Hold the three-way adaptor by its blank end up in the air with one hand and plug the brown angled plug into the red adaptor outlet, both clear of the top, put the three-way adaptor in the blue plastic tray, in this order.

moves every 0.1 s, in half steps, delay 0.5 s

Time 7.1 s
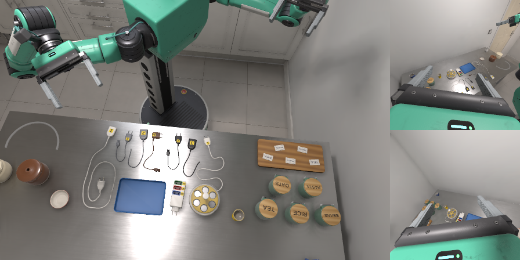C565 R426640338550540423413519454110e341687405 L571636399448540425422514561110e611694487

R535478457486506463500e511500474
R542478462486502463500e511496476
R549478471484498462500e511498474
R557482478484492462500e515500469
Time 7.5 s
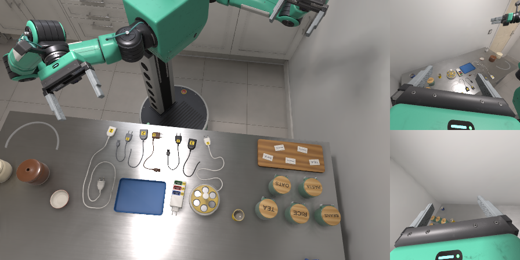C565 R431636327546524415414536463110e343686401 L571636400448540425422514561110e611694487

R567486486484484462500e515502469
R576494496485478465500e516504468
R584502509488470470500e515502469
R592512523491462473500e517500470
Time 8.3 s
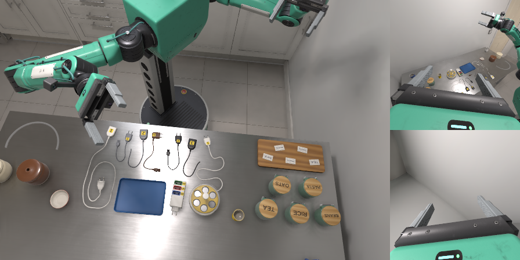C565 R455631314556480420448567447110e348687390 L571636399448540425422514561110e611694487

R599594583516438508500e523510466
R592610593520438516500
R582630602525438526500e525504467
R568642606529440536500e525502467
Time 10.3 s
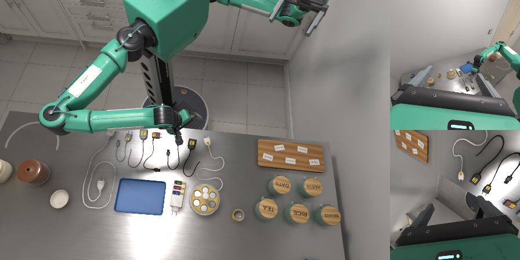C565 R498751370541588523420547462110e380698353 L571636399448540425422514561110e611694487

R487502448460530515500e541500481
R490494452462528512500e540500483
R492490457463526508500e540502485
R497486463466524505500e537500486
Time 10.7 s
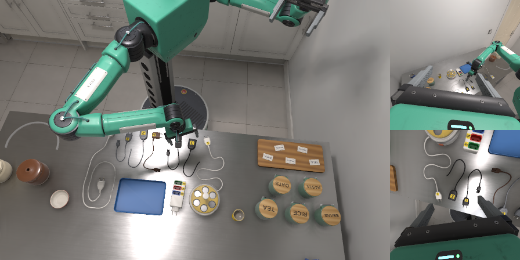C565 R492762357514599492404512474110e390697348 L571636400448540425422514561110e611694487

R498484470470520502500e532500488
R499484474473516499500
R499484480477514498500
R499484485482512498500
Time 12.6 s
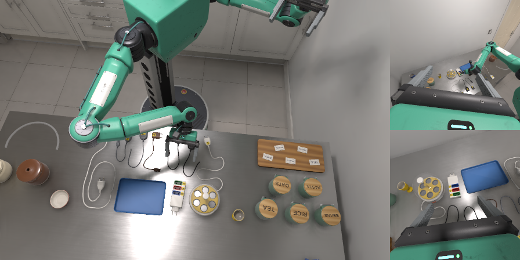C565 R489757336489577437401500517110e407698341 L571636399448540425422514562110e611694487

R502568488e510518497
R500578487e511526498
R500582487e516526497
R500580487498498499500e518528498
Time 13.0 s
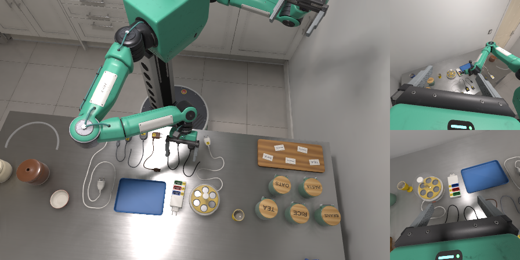C565 R489758336489577437401500517109e407698341 L571636400448540425422514562110e611694487

R500574489e518526498
R499558491
R500538494
R500516500
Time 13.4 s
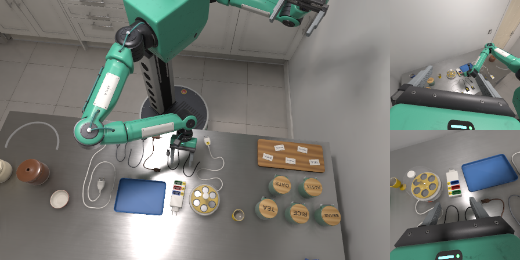C565 R489772333490577437401500516072e409702341 L571636399448540425422514562110e611694487

hold
hold
hold
R501498503
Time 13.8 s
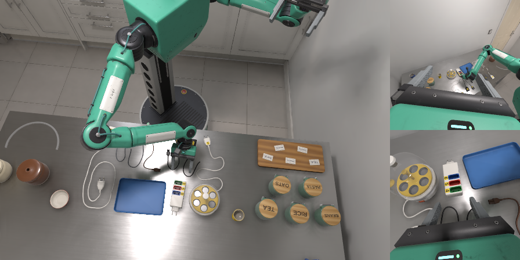C565 R489788330490576436401500515072e413708340 L571636399448540425422514561110e611694487

hold
hold
hold
R498500489
R495504473
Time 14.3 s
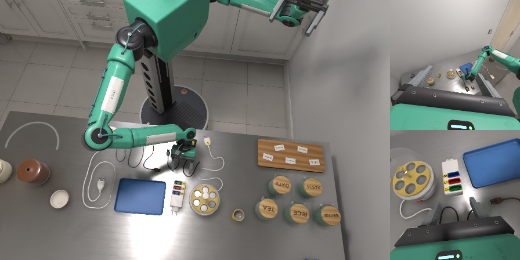C565 R489791330490576436401500515072e413709340 L571636400448540425422514562110e611694487

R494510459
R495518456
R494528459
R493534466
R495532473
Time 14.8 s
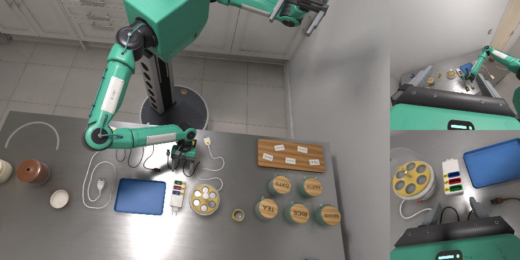C565 R489791328491576436401500515072e413709340 L571636400448540425422514562110e611694487

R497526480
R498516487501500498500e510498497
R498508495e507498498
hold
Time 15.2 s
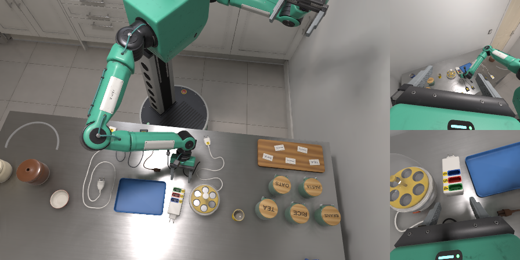C565 R488795320490576436401500515072e411709341 L571636399448540425422514562110e611694487

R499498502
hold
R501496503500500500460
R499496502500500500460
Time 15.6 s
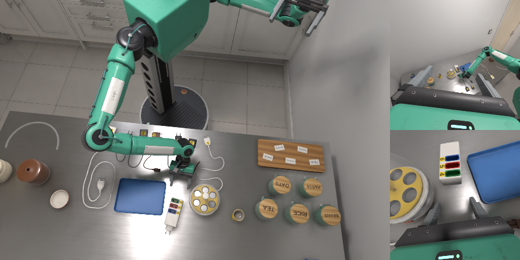C565 R487802314491577437401500515072e413711341 L571636399448540425422514562110e611694487

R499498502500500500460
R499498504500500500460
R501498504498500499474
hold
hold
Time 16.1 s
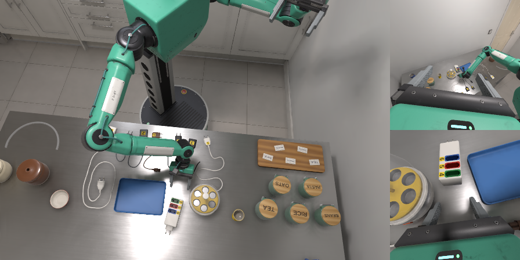C565 R487802313491577437401500515067e413711341 L571636399448540425422514562110e611694487

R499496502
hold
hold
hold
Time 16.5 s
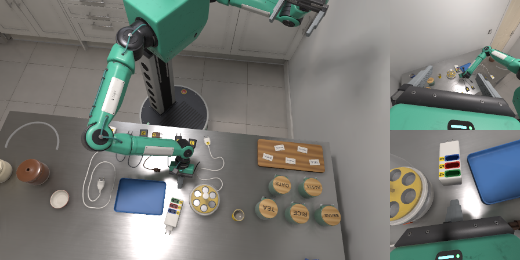C565 R487802313491577437401501515000e412711341 L571636399448540425422514562110e611694487

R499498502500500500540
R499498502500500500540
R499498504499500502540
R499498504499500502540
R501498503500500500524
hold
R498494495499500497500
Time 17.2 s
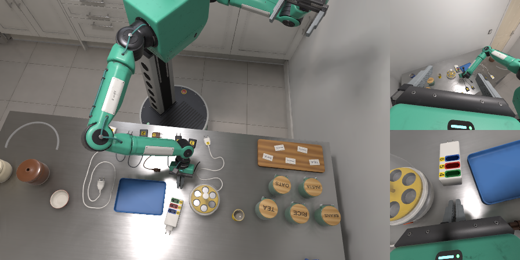C565 R487802313491577436401501515016e412711341 L571636399448540425422514562110e611694487

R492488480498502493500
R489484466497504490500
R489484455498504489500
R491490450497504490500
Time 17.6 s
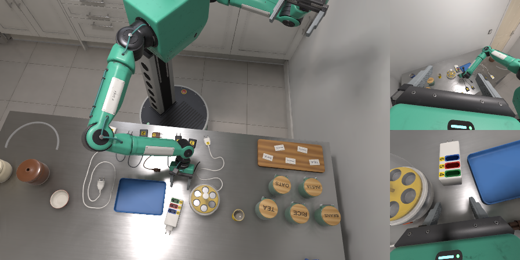C565 R487802313491577436401500515070e413711341 L571636399448540425422514562110e611694487

R495498449
R496504454
R494506457
R495506468e510498497
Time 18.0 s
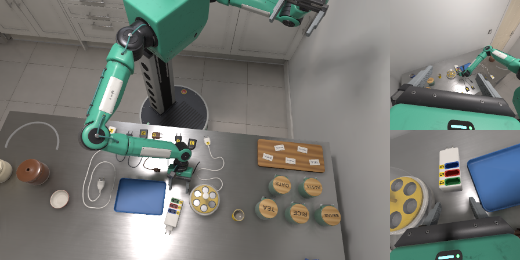C565 R486801308493576436402505517070e410710341 L571636400448540425422514562110e611694487

R496502482501500498500e512496496
R498498493e505496498
Re507502498
R499498502
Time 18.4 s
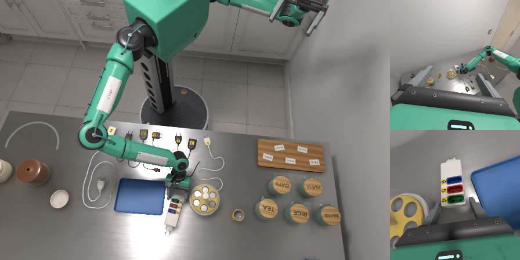C565 R484801297495576435402508518070e408709342 L571636399448540425422514561110e611694487

hold
R499498502500500500460
R501498504500500500460
R501498504500500500460
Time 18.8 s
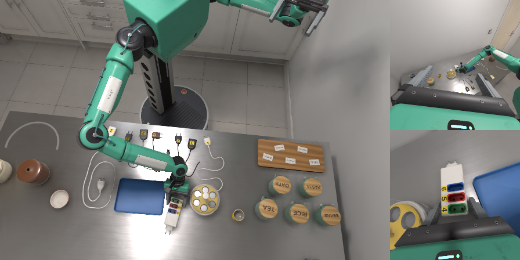C565 R484802292495576436402509518070e408708342 L571636399448540425422514561110e611694487

R499502504500500500490
R499502502500500500490
R499502502500500500490
hold
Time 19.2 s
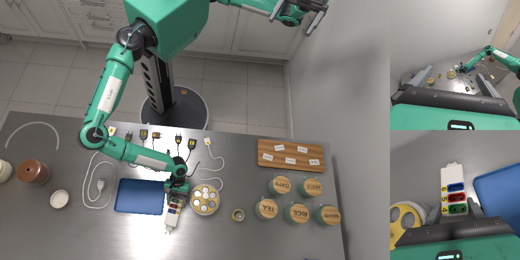C565 R484802292495576436402509518062e409709342 L571636399448540425422514562110e611694487

hold
hold
hold
hold
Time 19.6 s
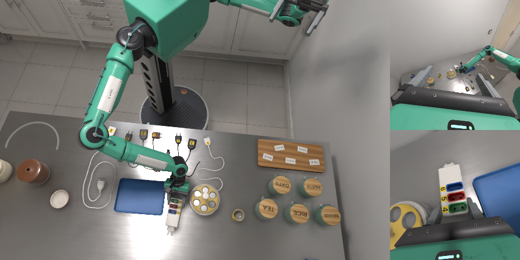C565 R484801292494576435402508518058e409708342 L571636400448540425422514561110e611694487

R497484503498498499500 L498510499502494505468
R493462506498494499500 L496524494505488510500
R493432508499492502500 L493540489510480519500
R490412511499492504500 L492552486513474524500
R487404512497492503500 L492564482516470527500
R488402510497490503500 L493570478517468530500
R490400511499488504500 L494572476517468530500
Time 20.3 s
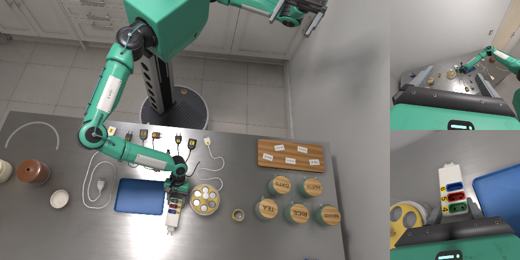C565 R483800292495576435402508517058e408708342 L571638399449540424420511559096e611695487

R491400514498486506500e462470516 L492574476517466530500e495544502
R501404522495476509500 L491572478517466530500e492540497
R515410529491464512500 L490572479518466532500e491542497
R530432534490454516500 L492572480518466532500
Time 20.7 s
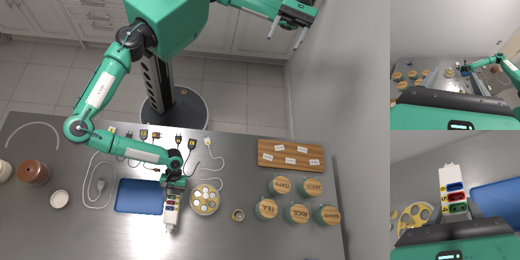C565 R481782294498575434401507511058e398702344 L569650394458540419410490542078e612702490

R541458539492450516500 L493572478517466530500
R545478540492450516500 L493574478517466530500
R547484541489448517500 L491574478519466530500
R548484543489448517500 L490574479519466530500
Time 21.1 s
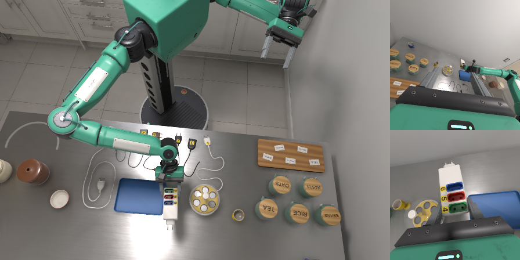C565 R480761298505574433400501495058e389696348 L568667388470542415407466516078e612711491

R547486545492448516500 L490572481517468530500
R546486544492448516500 L490574481516466531500
R546486544490450516500 L492574482517466530500
R546486544490450516500 L490574481519466530500
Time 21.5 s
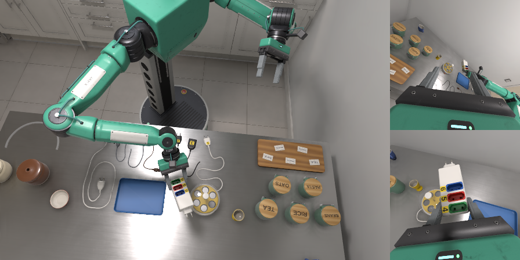C565 R489753305521571433410488459058e386695350 L566683383481548414418445487078e609719490

R547488545492448516500e518490492 L490574479519466530500e483522483
R547488545492448516500e521486489 L487570478517466530500e466536471
R545486546492448516500 L484566479517466530500
R542488547491448518500 L477560477518466532500
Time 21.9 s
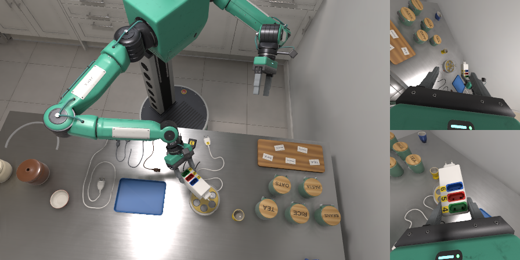C565 R499751314536571439434473430058e386695350 L564699378490556418439431461078e605727486

R543488546490448516500 L472554473517466530500
R543488546490448516500 L467546469517466530500
R542488547492448516500 L463540467517468530500
R541488545492452516500 L460534468518470528500
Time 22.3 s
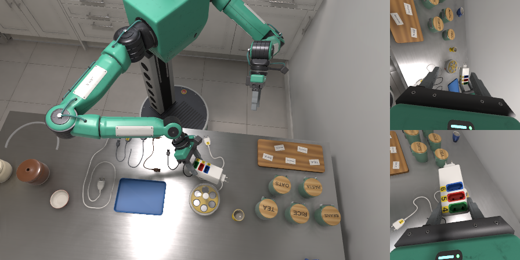C565 R509748324549573451470462413058e389693348 L561715373497565424468427439078e599734481

R537490543493454514500e542478485 L459530468516470527500
R528490534494464511500 L460526470514470526500
R519492524495476507500 L461524473513472524500e462492463
L468518478510478519500e478484473
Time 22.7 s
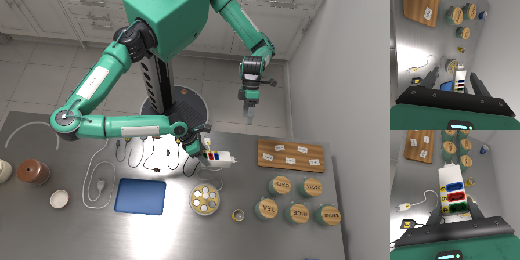C565 R518747333555577467510454412058e395691346 L555727366499574433502433426078e589740472

R502496505 L480510486508486514500e490484481
R501496504500500500500 L491504497e495490490
R501496504 L497498501501498503500
hold
